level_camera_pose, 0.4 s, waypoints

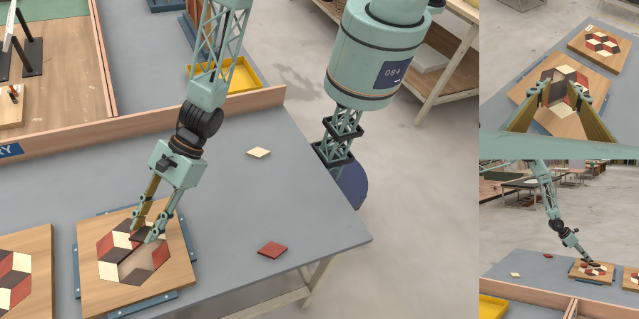R -214 811 438, -43 73 -52, -77 0 64, 46. Base. Camera 928, 4 76 65, 100 -5 0
R446703360457573448423500564046 B500500500

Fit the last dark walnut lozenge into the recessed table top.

R446705360455572446423499563036
